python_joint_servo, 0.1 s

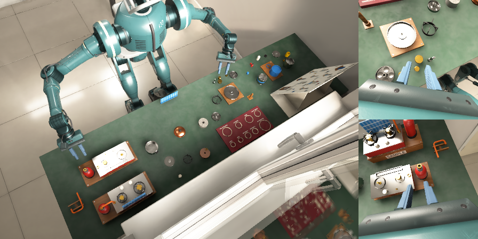R joints -6 72 20 90 -105 68 -5, 470 -579 134, 58 -1 -81, -3 -100 -1, 29. L joints -22 53 29 123 -106 78 -22, 376 375 72, 45 -32 -84, -57 -82 1, 36. Torso joints 316. Base. Camera 915 -411 1299, -29 28 -92, 52 85 9
right.servo_j([-0.097, 1.262, 0.344, 1.566, -1.827, 1.185, -0.084])
right.gripper.move(0.029)
left.servo_j([-0.389, 0.929, 0.500, 2.145, -1.843, 1.361, -0.391])
left.gripper.move(0.036)
torso.move(0.316)
base.move(0.000, 0.000, 0.000)

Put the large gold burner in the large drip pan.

right.servo_j([-0.094, 1.264, 0.337, 1.563, -1.825, 1.186, -0.092])
left.servo_j([-0.389, 0.931, 0.491, 2.135, -1.824, 1.359, -0.432])
